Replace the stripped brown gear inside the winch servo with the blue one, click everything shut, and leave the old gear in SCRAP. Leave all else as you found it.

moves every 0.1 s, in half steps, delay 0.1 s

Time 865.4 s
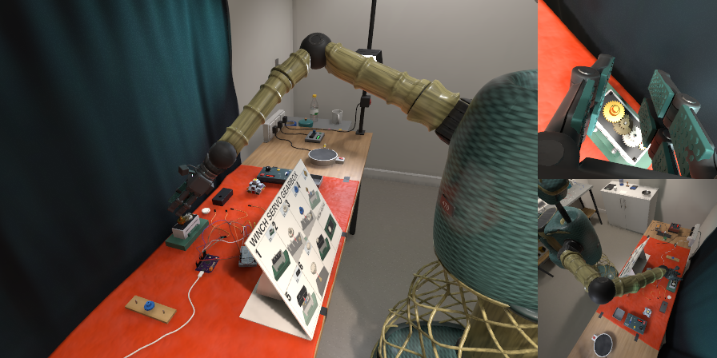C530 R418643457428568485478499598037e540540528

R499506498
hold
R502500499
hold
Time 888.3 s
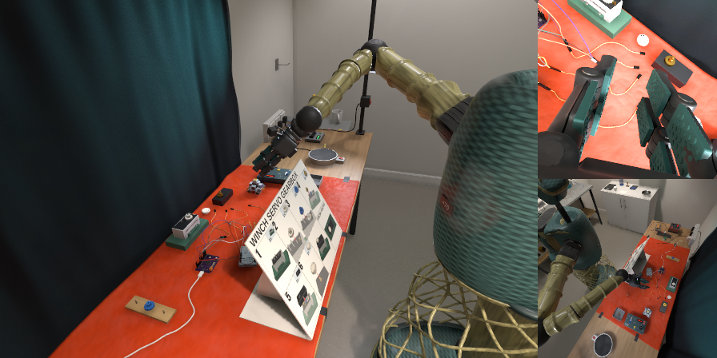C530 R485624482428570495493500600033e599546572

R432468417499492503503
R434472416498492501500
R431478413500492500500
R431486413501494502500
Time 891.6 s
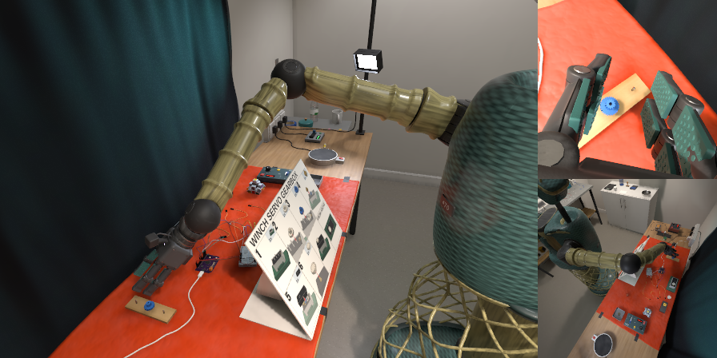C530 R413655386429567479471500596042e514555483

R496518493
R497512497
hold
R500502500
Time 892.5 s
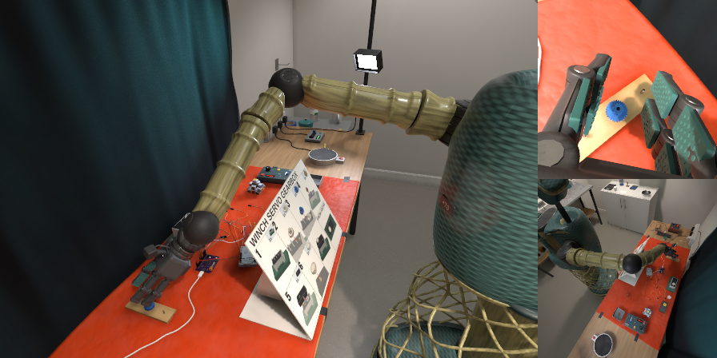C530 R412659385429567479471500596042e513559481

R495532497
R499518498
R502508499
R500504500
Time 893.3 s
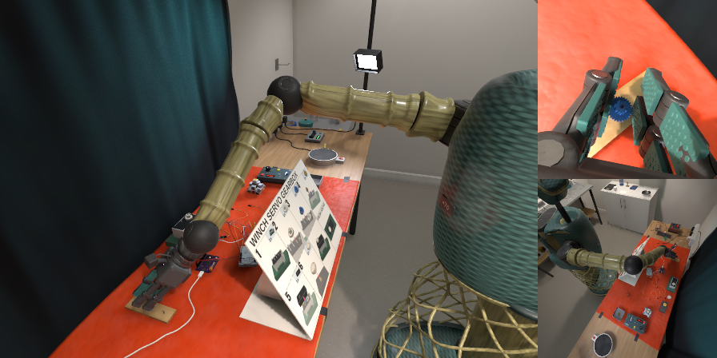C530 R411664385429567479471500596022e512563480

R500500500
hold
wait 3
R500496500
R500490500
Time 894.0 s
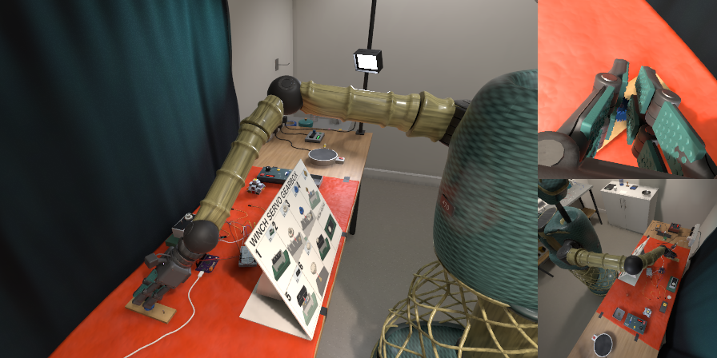C530 R411664385429567478471500596011e512563480

R500482500
R500474500
R502460506
R503448518
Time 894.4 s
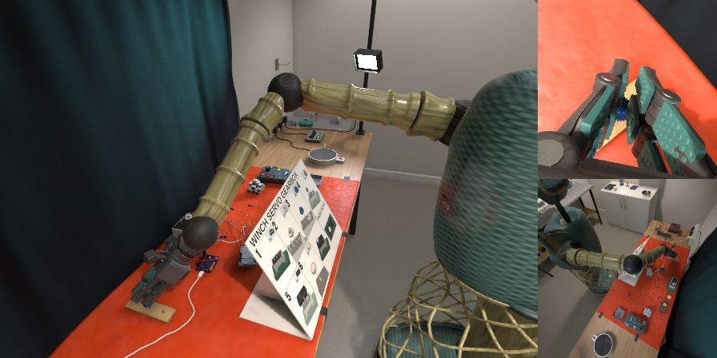C530 R411658385429567479471500596011e513558481

R506438544
R508440571500502500500
R509444587
R510450593499502498500
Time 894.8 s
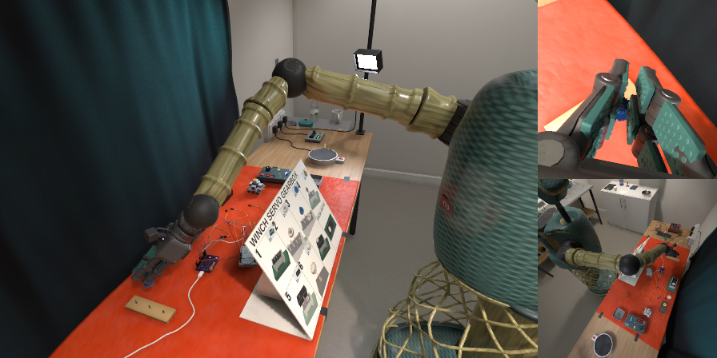C530 R413647396428567479472500596011e518548493

R510458598
R508466600500502500500
R508478605500504500500
R509490608
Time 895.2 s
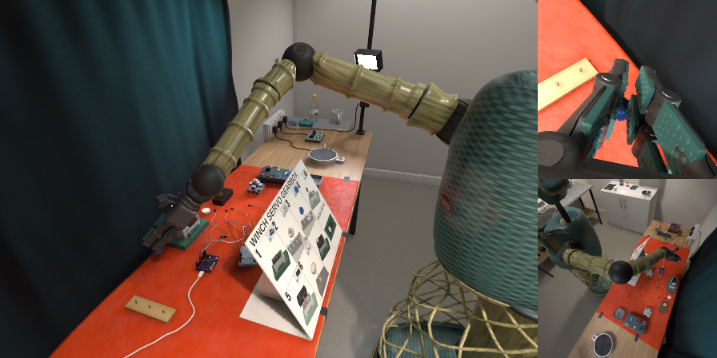C530 R415639418428567480473500596011e527542510

R509496608502504499500
R510500606
R512502605500504500500
R513506603e544496560
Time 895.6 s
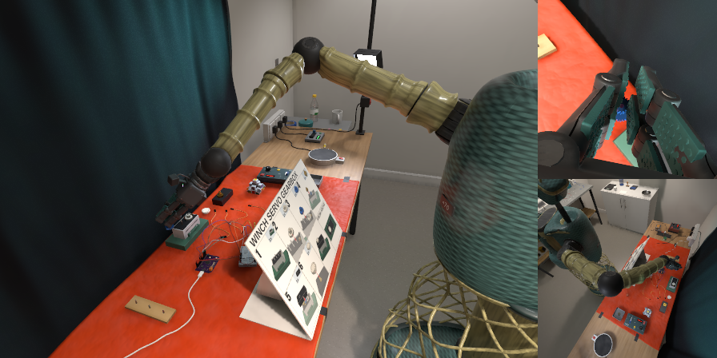C530 R418638444428567482476500597011e537541525

R512508593500502500500e538496549
R509508575e532500540
R507512548502502499500e519508528
R503518524
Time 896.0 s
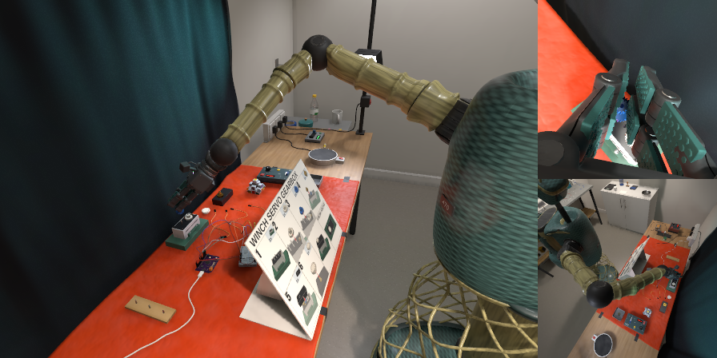C530 R420640459428567482477500597011e544542534

R501518510
R501512502500502500500
R500506500
hold
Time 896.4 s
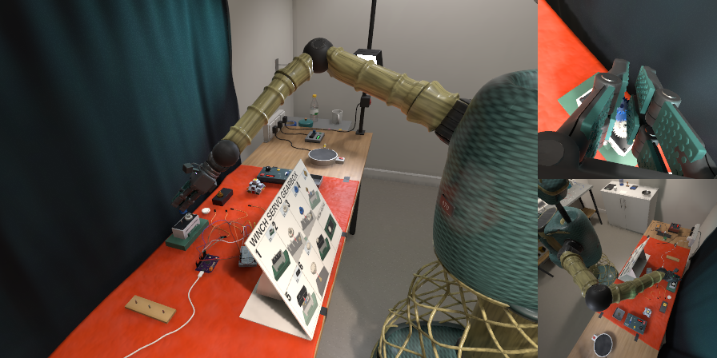C530 R421643462428567484478500598011e544544535

R500502500
hold
hold
hold
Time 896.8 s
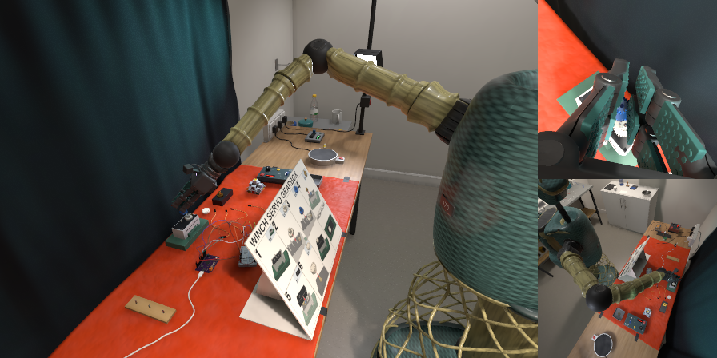C530 R420644462428567484478500598011e544545535

R501502497
R501506496
R501508496
R501506497
R502506499
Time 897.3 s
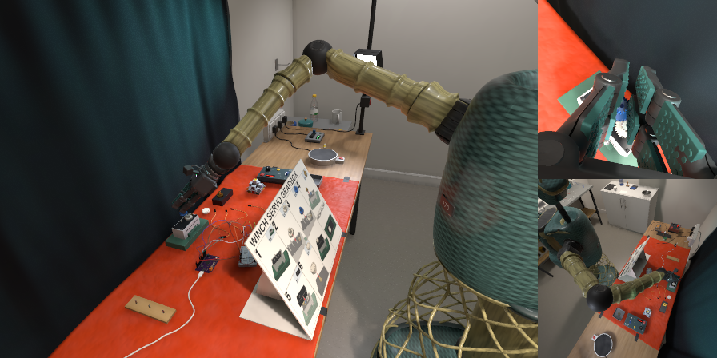C530 R420645461428567484478500598011e543546535

R500508500
R500510500
R500510500
R502510499
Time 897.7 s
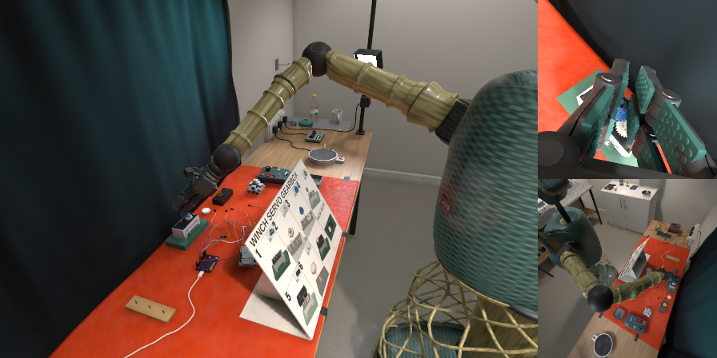C530 R421647461428567484478500598011e543547535

R501510497
R501510497
R501510497
R502510499
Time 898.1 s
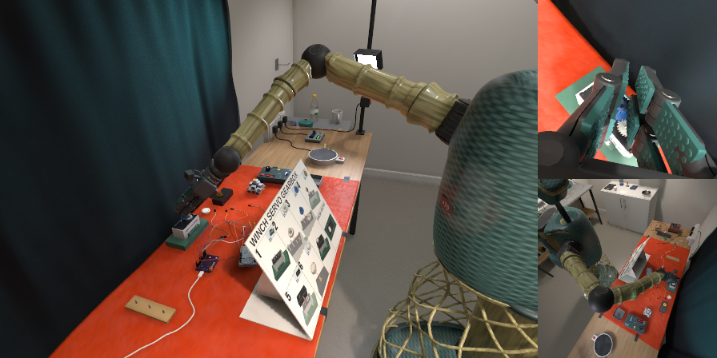C530 R421649461427567484478500598011e542549536

R502510499
R501510497
R501510497
R501508497
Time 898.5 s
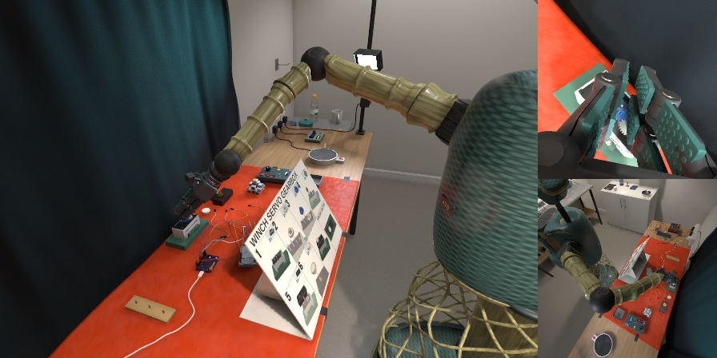C530 R420651461427567484478500598011e542551536

R502498499
hold
hold
hold
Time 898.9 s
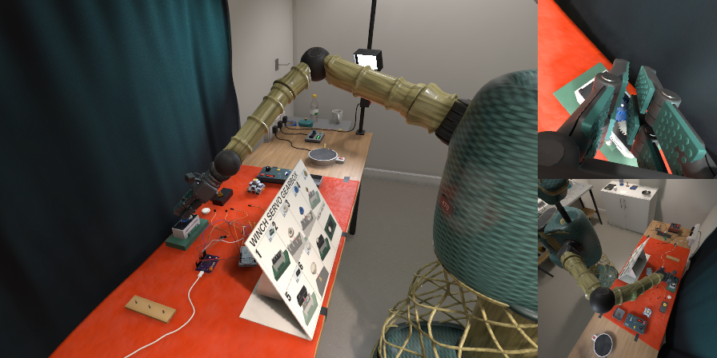C530 R421651462427567484478500598011e542551536

hold
hold
R501500497500500500511
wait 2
R500498500
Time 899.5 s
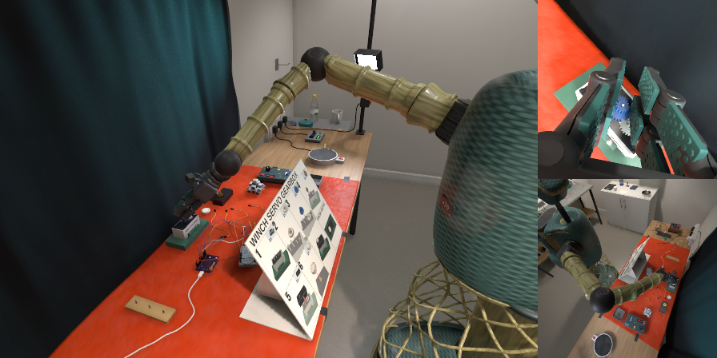C530 R421652461427567484478500598022e542551536

hold
hold
hold
R500480500
R504460505500500500503
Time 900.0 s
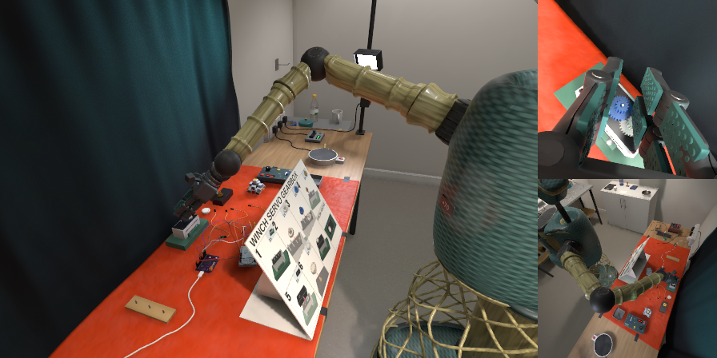C530 R421650462428567484478500598022e542550536

R511460522500500500503
R520476544500500500505
R528490571
R538496587499498498504
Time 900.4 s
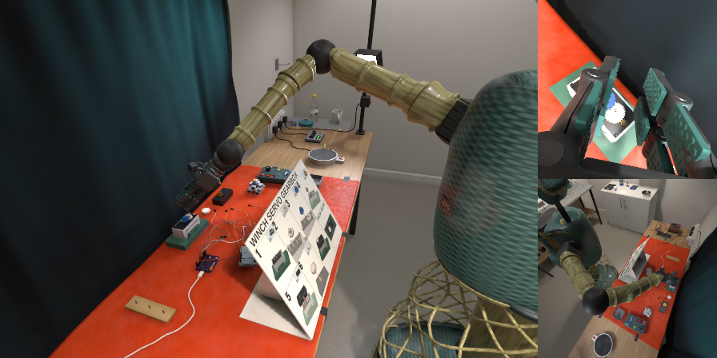C530 R425644471427567484478500598027e550545542

R543498596
R542498594502500499503
R543500598502500499500
R543500598499500498503
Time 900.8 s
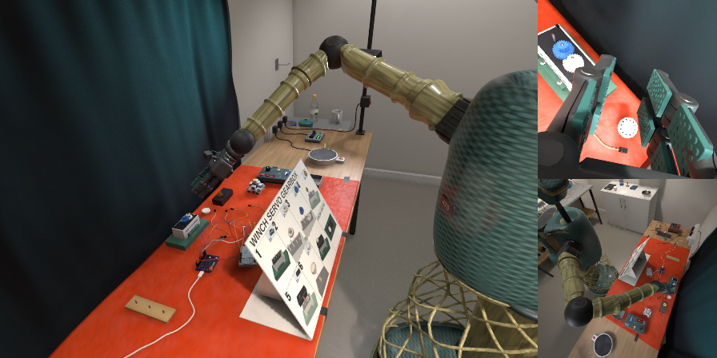C530 R434644492428567483477500597034e564544554

R542508594499500498500
R538516587
R526534563
R514546538
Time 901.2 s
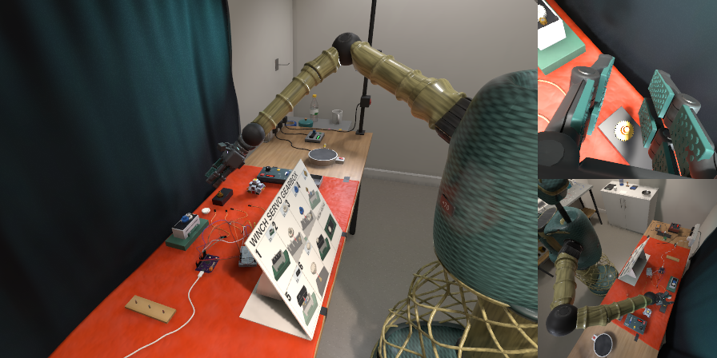C530 R442648509428567483477500597037e575544561

R505542517
R504526505
R501510497
R501506497
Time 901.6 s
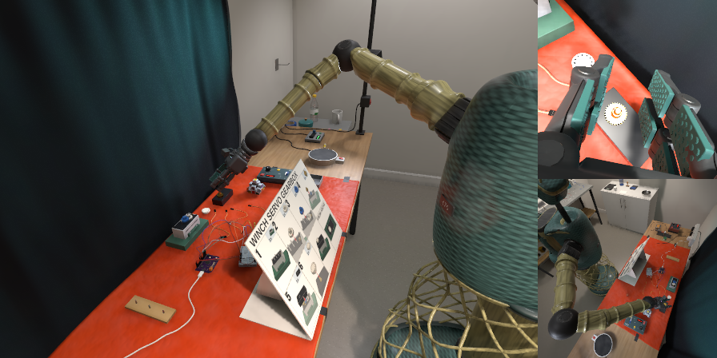C530 R443655512428568483477500597037e576550563

hold
hold
hold
R501518497500500500485
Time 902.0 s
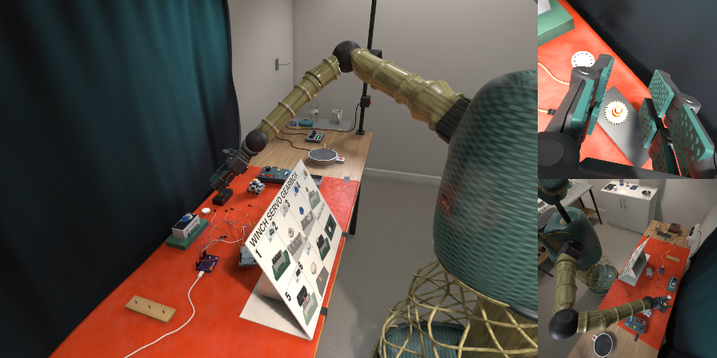C530 R443655512428568483477500597037e576550563

R501534497
R500528500
R500512500
hold
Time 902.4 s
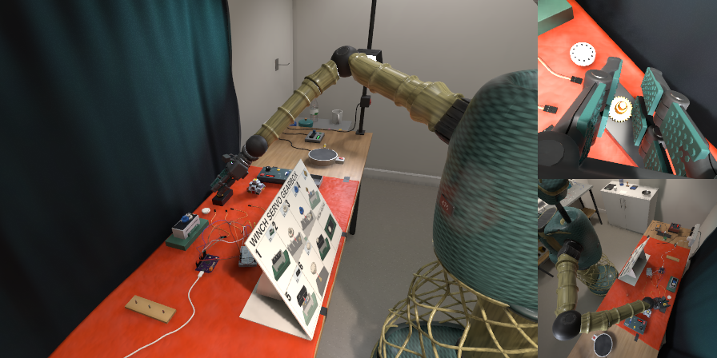C530 R443661512428568483477500597022e575555564

hold
hold
R501500502500500500478
R500498500
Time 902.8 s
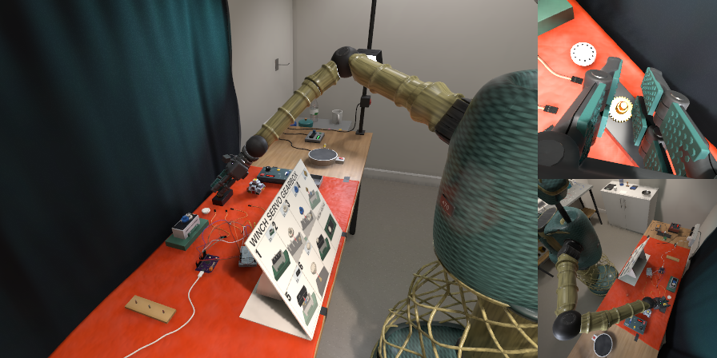C530 R443661512428568483477500597019e575555564

hold
hold
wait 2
R500494500
R500484500
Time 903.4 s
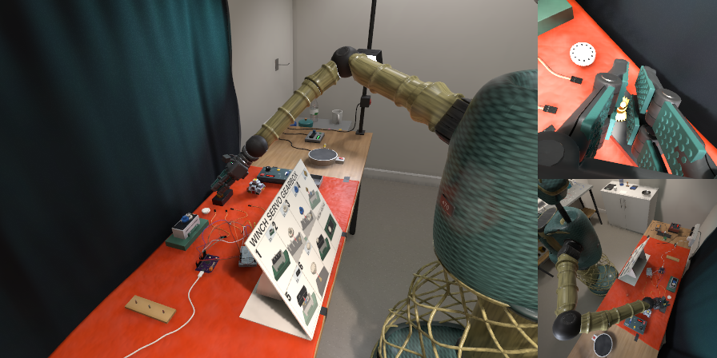C530 R443661512428568483477500597011e575555564

R501468497
R500452494
R495432483
R487418466
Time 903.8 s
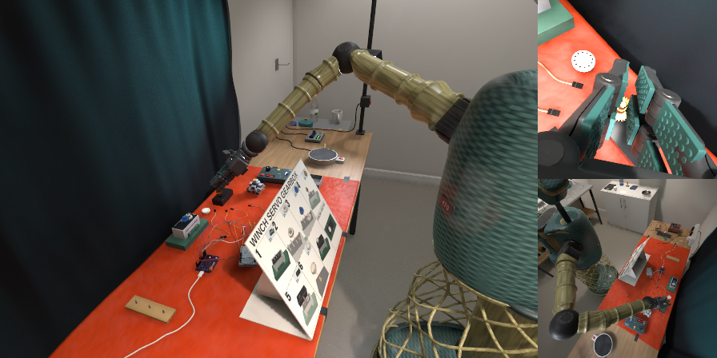C530 R443653512428567483477500597011e576547562

R475428439
R464450417
R457474404
R456492401
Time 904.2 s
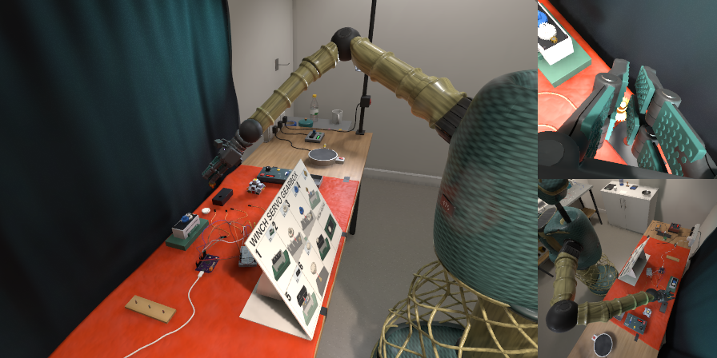C530 R437639497429568483477500597011e567537553

R458500400
R458500398
R458498398
R458498400
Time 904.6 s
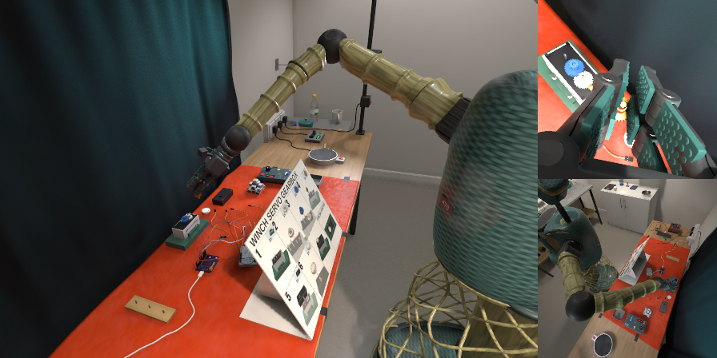C530 R427639476429568483477500597011e552539541

R466498412
R472500431
R482506455
R490510476
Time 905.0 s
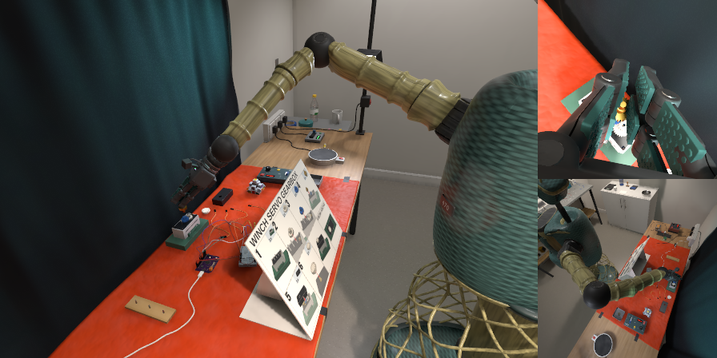C530 R419640458429568483477500597011e542540531

R496512489
R501512496
R502508499
R500504500
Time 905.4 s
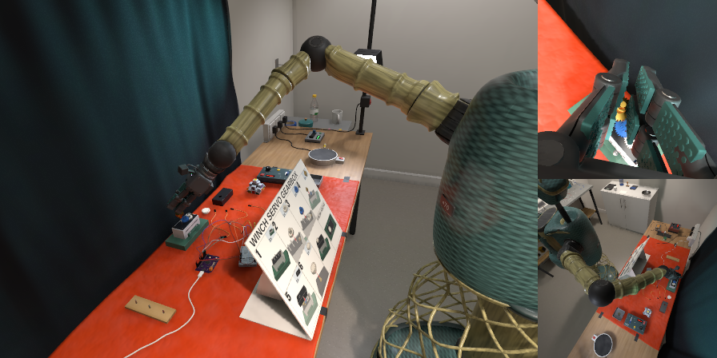C530 R419642457428568483477500597011e541542531

hold
hold
hold
R502500499
R499502498
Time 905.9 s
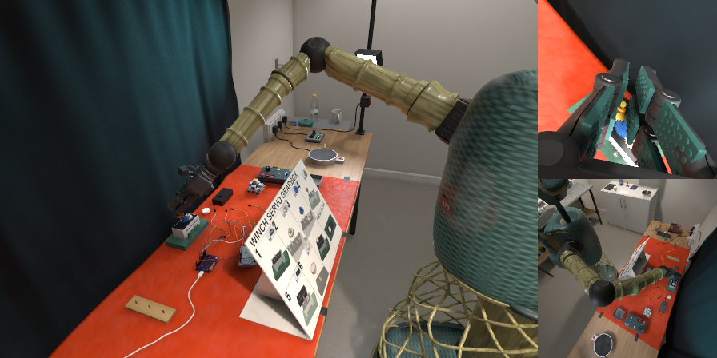C530 R419643457428568483477500597011e541543531

R499504498
R499506498
R502506499
R502508499
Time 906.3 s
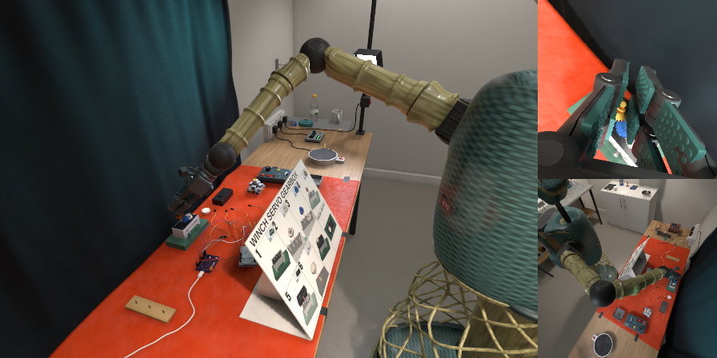C530 R418644457428568483477500597011e540544531

R500508500
R500510500
R499510498
R499508498
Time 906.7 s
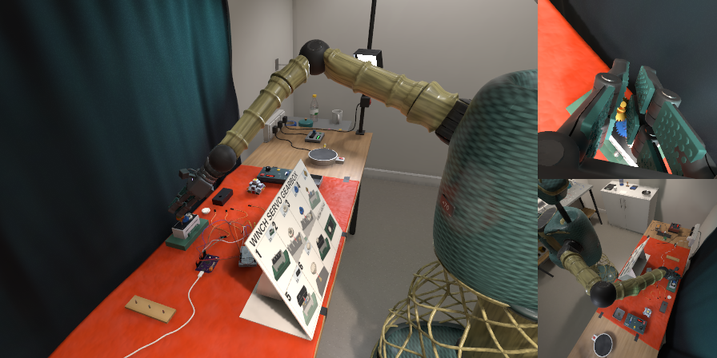C530 R418646457428568483477500597011e540545531

R501508497
R501508497
R500510500
R500510500
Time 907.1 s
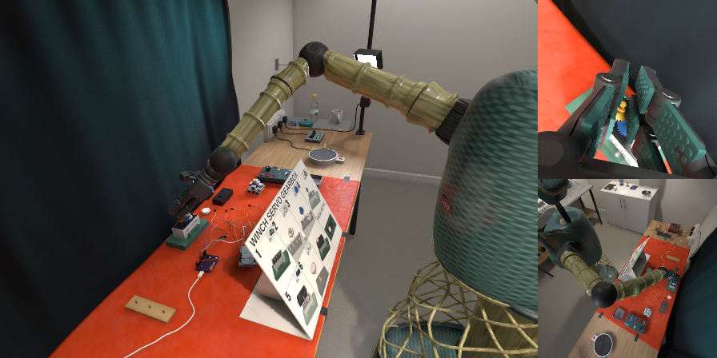C530 R419648457428568483477500597011e539547531

R499510498
R499508498
R500498500
hold
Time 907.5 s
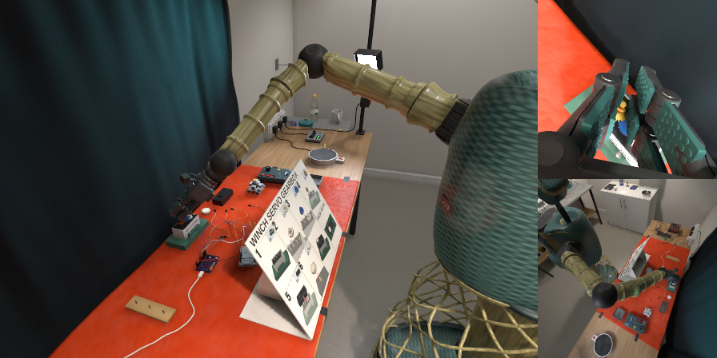C530 R418649457428568483477500597011e539548531

R499500498
hold
hold
hold
R501500497500500500511
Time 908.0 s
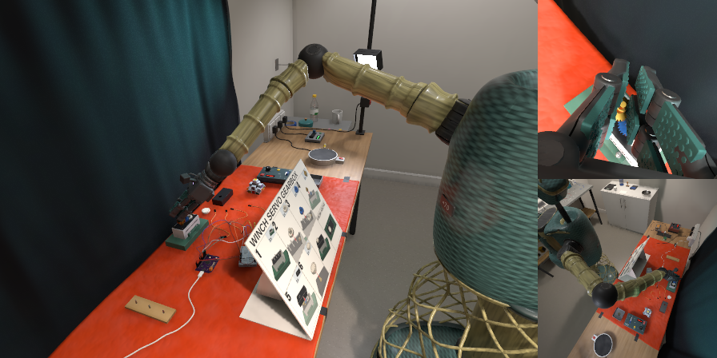C530 R418649457428568483477500597011e539548531

hold
hold
R500498500
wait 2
R500496500
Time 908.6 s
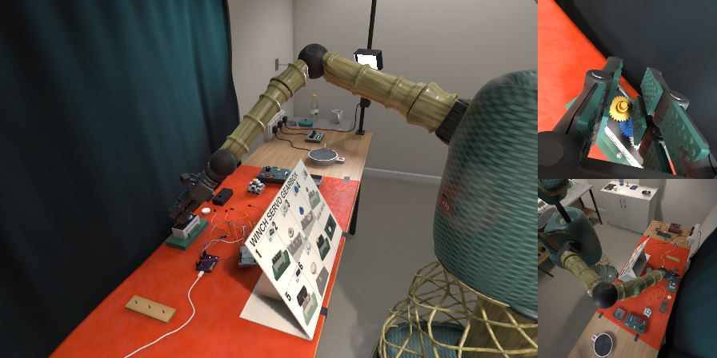C530 R419649457428568483477500597022e539548531

R500480500
R501464502500500500507
R507460517500504500500
R515466535500510500520
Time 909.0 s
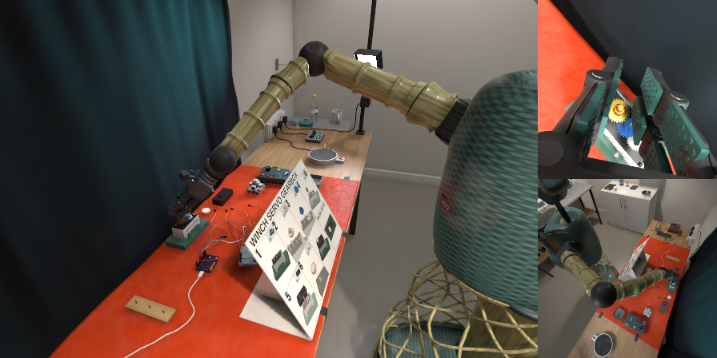C530 R419644458428568483478500597025e541543532

R525482559500518500500
R530494576500522500516
R536500587500526500500
R536498594500528500518
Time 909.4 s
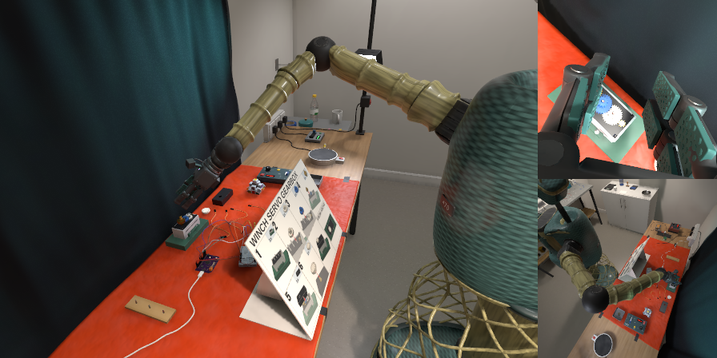C530 R424641471427568493491500600057e550544542

R538498595500528500500
R539498597502530499518
R539500597502530499500
R538504595500528500518
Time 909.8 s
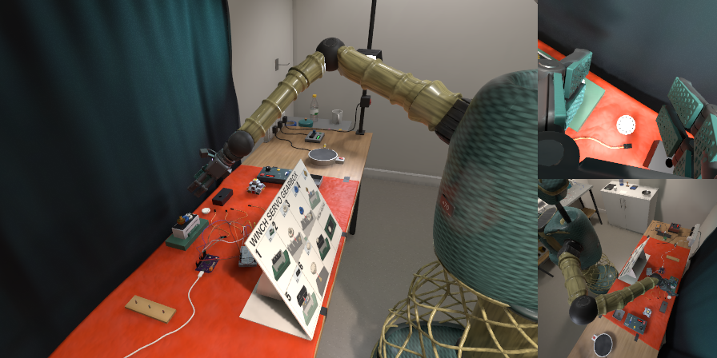C530 R433641492427568509513500599086e561546552

R536512596500528500500
R535526592502528499511
R528552571502522499500
R522574550500516500500
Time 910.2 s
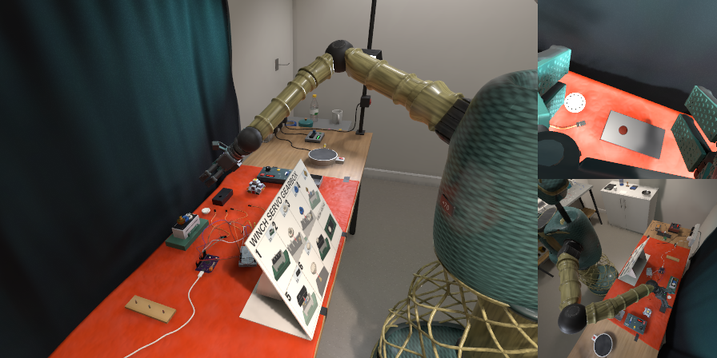C530 R441645512430568524532500595107e568551559

R513576527500510500500
R505564511
R502542499
R501526497
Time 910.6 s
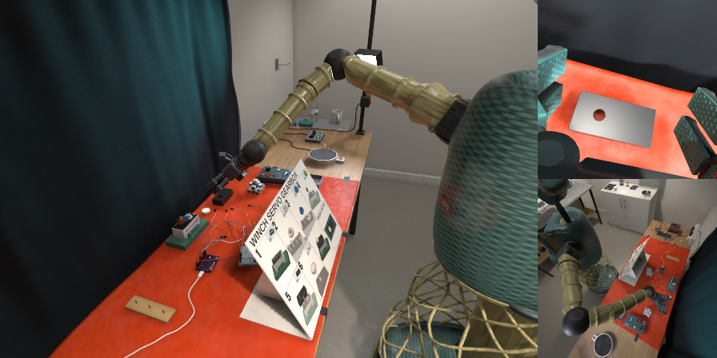C530 R443660518432568528538500593107e566558560

R499512498
R500508500
hold
hold
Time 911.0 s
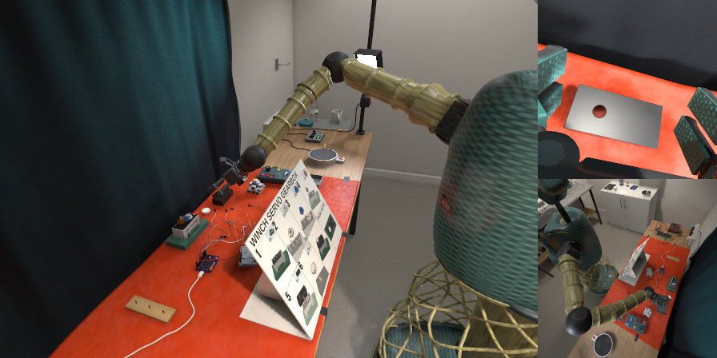C530 R443663518432568528538500593107e565559559

hold
R501522497500500500496
R501542497
R499540498
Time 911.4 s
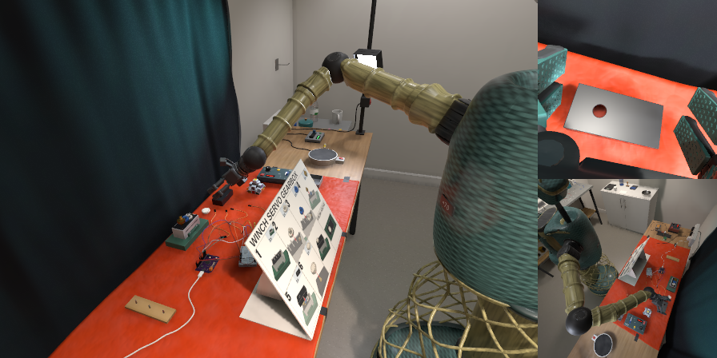C530 R443666517432568528538500593104e564561559

R500520500
R500506500
R501504497
hold
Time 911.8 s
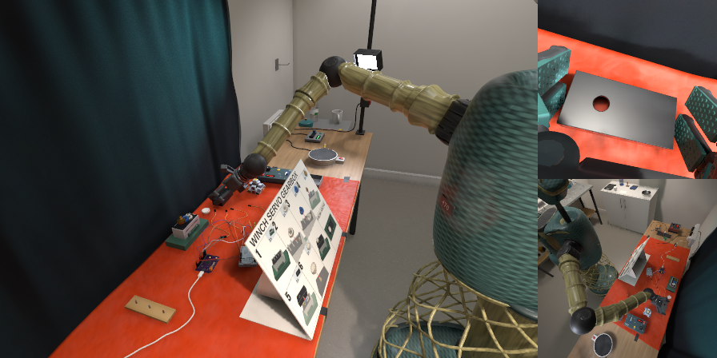C530 R443671518432568528538500593103e563563558

hold
R500498500500500500478
hold
hold
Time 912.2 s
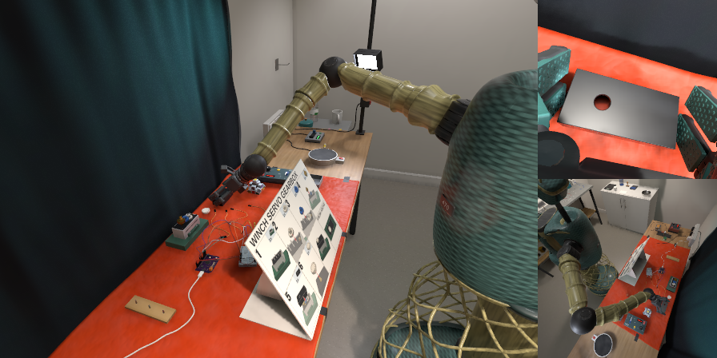C530 R443671517432568528538500593093e563563558

hold
hold
hold
R499490498
R499480498
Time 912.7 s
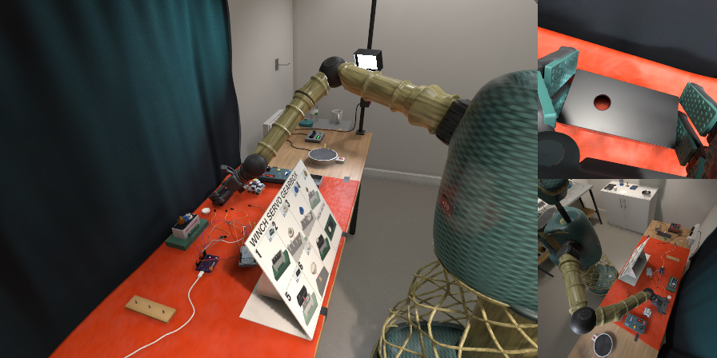C530 R443671517432568528538500593093e563563558

R502466499
R502450499
R499428496
R497412490
